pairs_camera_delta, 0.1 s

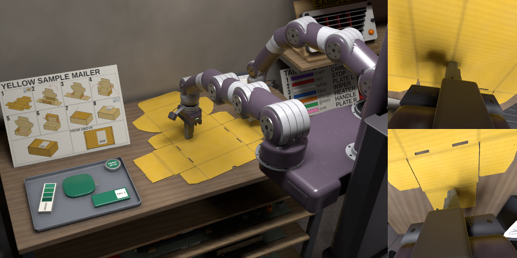R 229 -45 2008, -3 80 59, -56 -50 66, 0. L -19 24 1951, -3 80 59, 57 50 -65, 0. Base. Camera 2050, 3 -80 -60

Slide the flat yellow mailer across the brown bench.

R: position x=+0 y=+0 z=+0 | L: position x=+1 y=+3 z=-1 | base forward=+0 left=+0 turn_left=+0.0
